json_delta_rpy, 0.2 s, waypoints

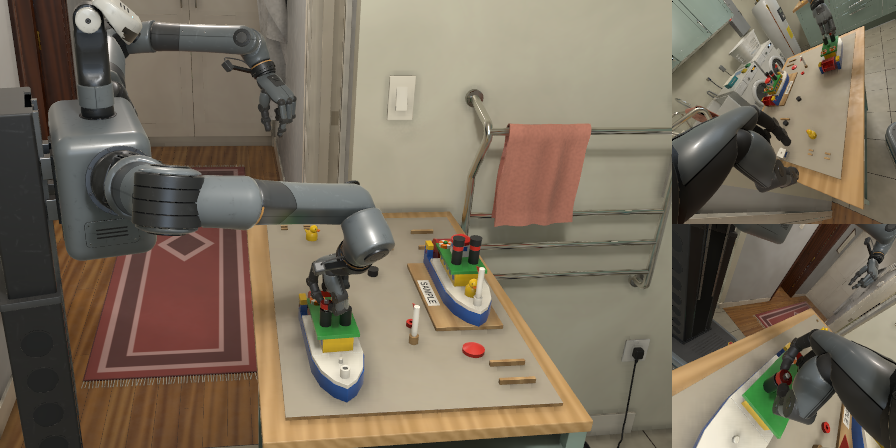R 400 -347 994, 1 3 -100, -8 100 2, 8, tips 17 28 108, 25 62 109, 6 44 65, -13 42 58. L 499 296 1131, -2 0 -100, -50 87 1, 19, tips 16 -22 124, 26 -71 125, 6 -44 75, -13 -40 66. Base. Camera -42 -1426 1711, 35 84 -42, 93 -37 4

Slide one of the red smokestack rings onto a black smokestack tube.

{"right": {"position": {"x": 0.2, "y": 0.0, "z": -5.1}, "grip": 0.00, "thumb": {"thumb_x": 0.5, "thumb_y": 2.5, "thumb_z": -0.7}, "index": {"index_x": 0.0, "index_y": -3.0, "index_z": -1.1}, "middle": {"middle_x": 0.0, "middle_y": 0.0, "middle_z": -0.1}, "ring": {"ring_x": 0.2, "ring_y": -0.8, "ring_z": 0.6}}, "left": {"position": {"x": 0.2, "y": 0.1, "z": -0.1}, "thumb": {"thumb_x": -0.2, "thumb_y": 0.8, "thumb_z": 0.2}, "index": {"index_x": -0.3, "index_y": -0.1, "index_z": 0.0}, "middle": {"middle_x": 0.0, "middle_y": -0.1, "middle_z": 0.5}, "ring": {"ring_x": -0.1, "ring_y": 0.0, "ring_z": 0.1}}}
